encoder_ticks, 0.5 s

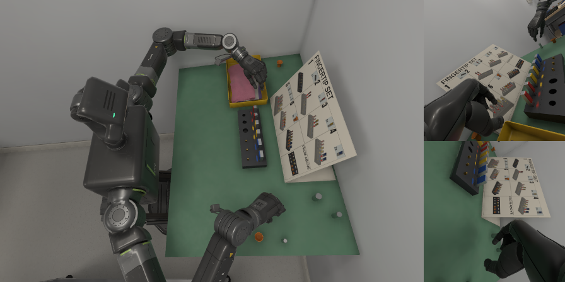R joints 90 69 -72 126 65 -61 -1, 499 -242 105, 42 -25 -87, 59 80 5, 20, tips 15 23 125, 15 71 125, 6 44 74, -10 40 66, -21 39 60. L joints 102 72 -95 93 144 -41 -61, 554 284 118, 28 -40 -87, -50 71 -49, 14, tips 15 -26 124, 15 -68 126, 6 -43 74, -10 -40 66, -21 -39 60. Torso joints 202. Base. Camera 394 -324 846, -9 46 -89, 99 -9 -14
3067,2834,1230,3478,2785,1360,2035,20,15,23,125,15,71,125,6,44,74,-10,40,66,-21,39,60,3210,2872,968,3101,3691,1584,1355,14,15,-26,124,15,-68,126,6,-43,74,-10,-40,66,-21,-39,60,202,0,0,2048

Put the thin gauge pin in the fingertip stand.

3050,2867,1234,3366,2888,1371,1949,19,15,22,125,15,71,125,6,43,74,-10,40,66,-21,39,60,3204,2858,962,3026,3748,1533,1281,15,15,-26,124,15,-67,126,6,-43,74,-10,-40,65,-21,-39,60,203,0,0,2048
